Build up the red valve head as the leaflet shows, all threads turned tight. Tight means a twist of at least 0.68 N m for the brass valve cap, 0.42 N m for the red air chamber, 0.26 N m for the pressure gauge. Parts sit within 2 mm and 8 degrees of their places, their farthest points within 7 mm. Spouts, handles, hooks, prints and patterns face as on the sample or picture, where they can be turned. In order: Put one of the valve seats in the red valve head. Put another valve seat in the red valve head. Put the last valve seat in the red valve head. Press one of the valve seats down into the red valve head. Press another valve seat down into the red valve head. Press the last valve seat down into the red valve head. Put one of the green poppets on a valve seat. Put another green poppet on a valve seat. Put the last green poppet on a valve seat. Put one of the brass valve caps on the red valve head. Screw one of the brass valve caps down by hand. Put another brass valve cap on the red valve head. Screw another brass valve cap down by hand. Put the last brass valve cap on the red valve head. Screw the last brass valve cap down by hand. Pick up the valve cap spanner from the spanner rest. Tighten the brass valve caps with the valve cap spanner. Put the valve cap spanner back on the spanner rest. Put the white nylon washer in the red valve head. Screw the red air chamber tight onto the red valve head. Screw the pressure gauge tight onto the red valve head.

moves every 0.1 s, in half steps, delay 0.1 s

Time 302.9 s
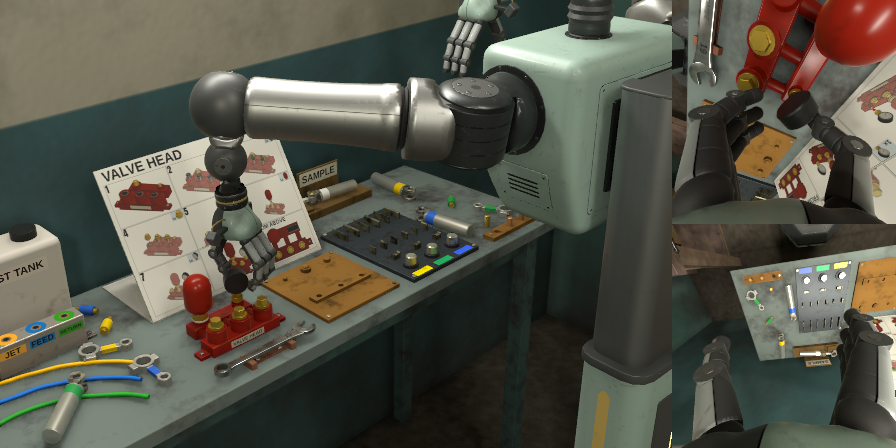C526 R566620689500600499423500436126t500425645i523574647m500574647r477574647e640540671 L444700601507600497409508541050t500536645i523468646m500468646r477468646e453595540

L521498450
L540498463e500496466
L551498488t500498500e499494488
L553494506t500497500
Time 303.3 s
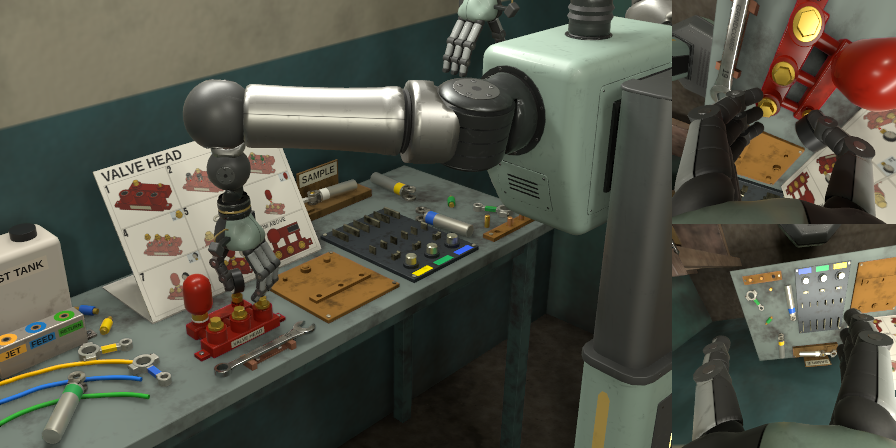C526 R566620689500600500423500436126t500425645i523574647m500574647r477574647e639539671 L451700594507600497409507541052t500538645i523468646m500468646r477468646e453595532

L535482512
L517472507t500496500
L504478502
Lt500498500
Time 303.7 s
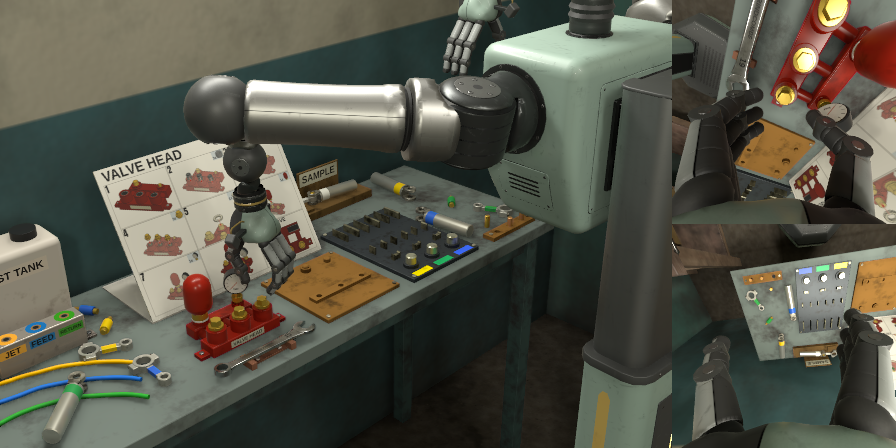C526 R566620689500600499423500436126t500425645i523574647m500574647r477574647e639539671 L455696596507600497409508541049t500535645i523468646m500468646r477468646e453593532

hold
hold
L490474507500508500500
L477454516500518500500t500498500i500501500m500501500r500501500
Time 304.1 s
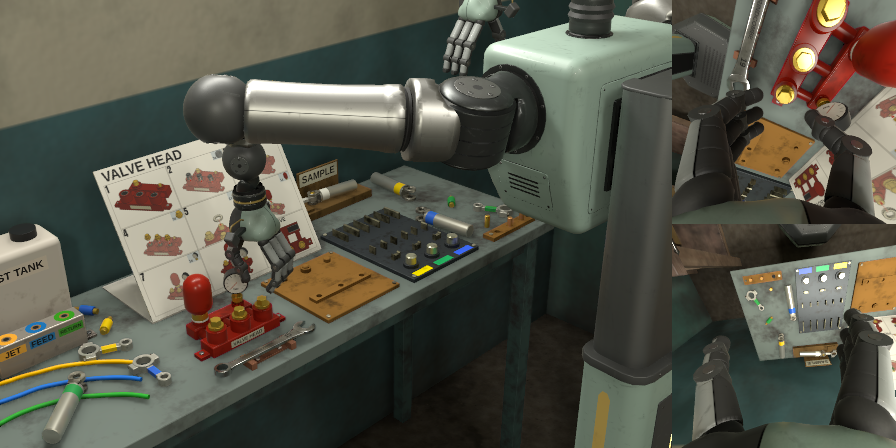C526 R566620689500600499423500436126t500425645i523574647m500574647r477574647e639539671 L454694596507600497410508543048t500534645i523468646m500468646r477468646e453592533

L460464529500530502500t500495500i500504500m500504500r500504500
L446486536500538500500m500508500
L452498533500534500500t500495500i500504501m500504501r500504501
L469500522500522500500t500495500i500504501m500504501r500504501
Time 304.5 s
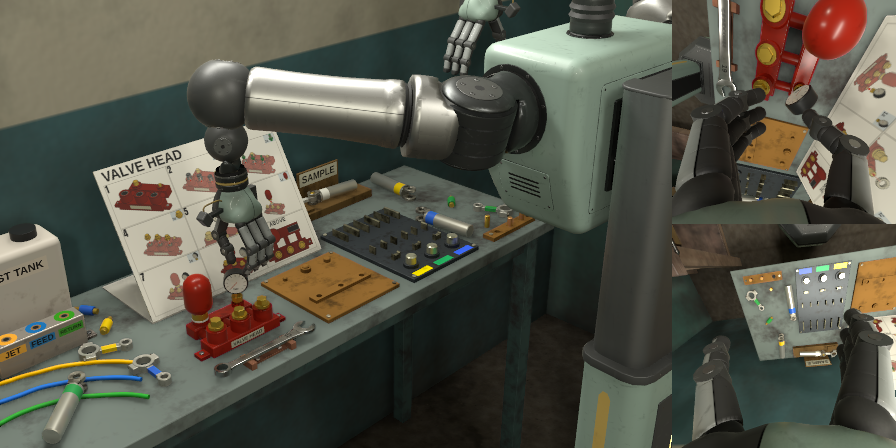C526 R566620689500600499423500436126t500425645i523574647m500574647r477574647e639539671 L443690604506600496424508565038t500529645i523472647m500473647r477472647e454590541

L487498509500512502500t500495500i500504500m500504500r500505500
Lt500497499i500502499m500502499r500502499
Lt500487496i500507498m500508498r500507498
Lt500498500i500501500m500501500r500501500
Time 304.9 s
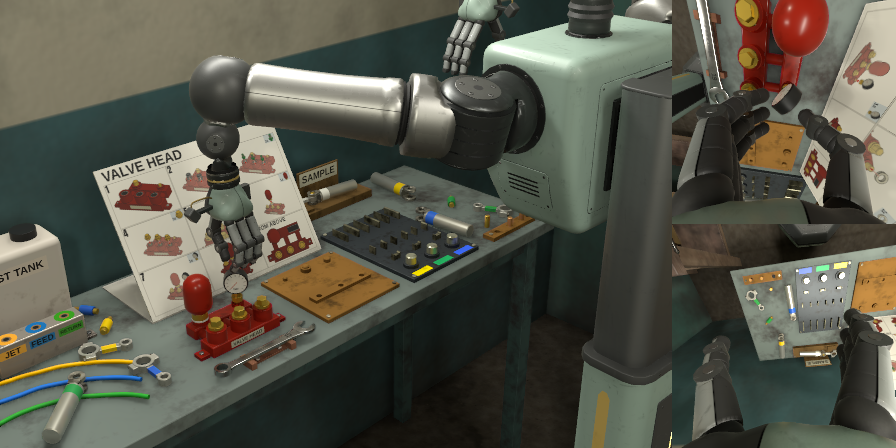C526 R566620689500600500423500436126t500425645i523574647m500574647r477574647e640539671 L442689604506600495426507567030t500524644i523476646m500477646r477476646e454589543

L502500500500502500500t500490497i500505499m500505499r500505499
L500500500500518500500t500503502i500498501m500498501r500498501e503494512
L500500500500538500500t500504502i500499501r500499501
L500500500500564500500t500506502
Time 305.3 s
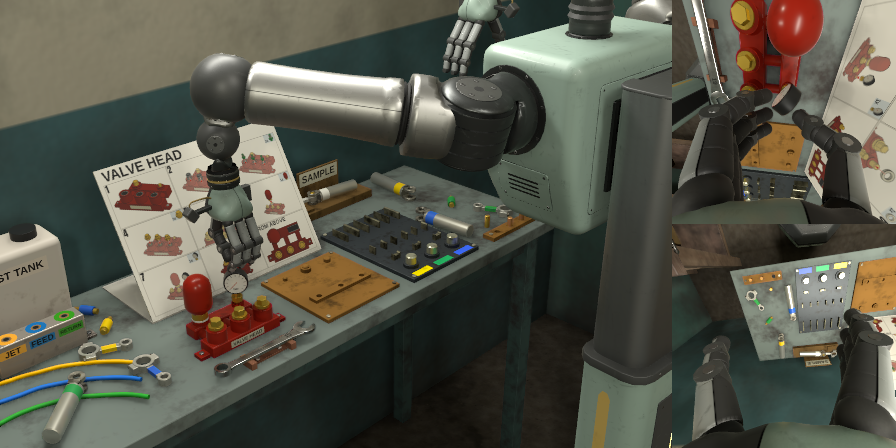C526 R566620689500600499423500436126t500425645i523574647m500574647r477574647e639540671 L441690605505600495437507577025t500521644i523477646m500478646r477478646e454588544

L500504500500580500500
L502522498500574500500
L502540498500554500500t500498500i500502500m500501500r500502500
L500546498500532500500t500495500i500505500m500505500r500506500
